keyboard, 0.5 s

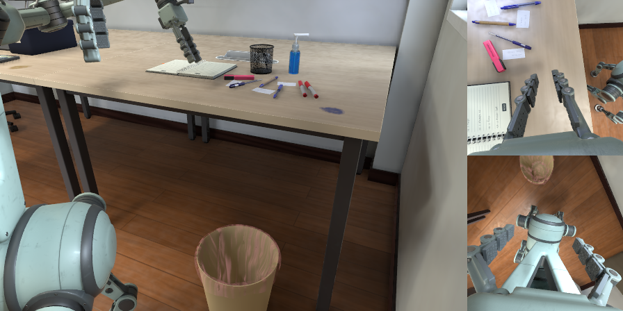R -241 113 596, 0 100 0, 21 0 -98, 116. L -132 210 1065, 43 85 -31, -33 -17 -93, 31. Camera 1062, 0 47 88, 100 1 0

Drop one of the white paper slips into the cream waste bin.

L> d82 f19 w16 i9 e4 j14
